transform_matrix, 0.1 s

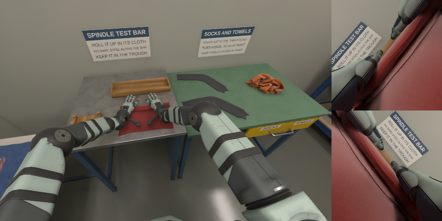R 726 -48 838, 49 11 -87, 85 19 50, 24, tips 45 88 63, 23 121 81, 4 129 86, -15 122 82. L 730 76 838, 49 -13 -86, -84 21 -51, 24, tips 46 -88 62, 23 -120 81, 4 -129 86, -15 -122 82. Base. Camera 131 -14 1462, 66 -12 -74, -18 -98 0
right matrix: -0.220 0.845 0.487 0.726 0.975 0.190 0.111 -0.048 0.001 0.499 -0.866 0.838; gripper: 0.024; thumb: 0.045 0.088 0.063; index: 0.023 0.121 0.081; middle: 0.004 0.129 0.086; ring: -0.015 0.122 0.082
left matrix: -0.244 -0.836 0.492 0.730 -0.970 0.209 -0.127 0.076 0.003 -0.508 -0.861 0.838; gripper: 0.024; thumb: 0.046 -0.088 0.062; index: 0.023 -0.120 0.081; middle: 0.004 -0.129 0.086; ring: -0.015 -0.122 0.082
base: 0.000 0.000 0.000

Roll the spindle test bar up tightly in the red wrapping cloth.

right matrix: -0.221 0.847 0.483 0.700 0.975 0.193 0.107 -0.047 -0.002 0.495 -0.869 0.831; gripper: 0.025; thumb: 0.045 0.088 0.062; index: 0.023 0.120 0.081; ring: -0.015 0.121 0.082
left matrix: -0.245 -0.837 0.490 0.705 -0.970 0.212 -0.122 0.077 -0.002 -0.505 -0.863 0.832; gripper: 0.025; thumb: 0.048 -0.087 0.063; index: 0.023 -0.121 0.081; middle: 0.003 -0.129 0.086
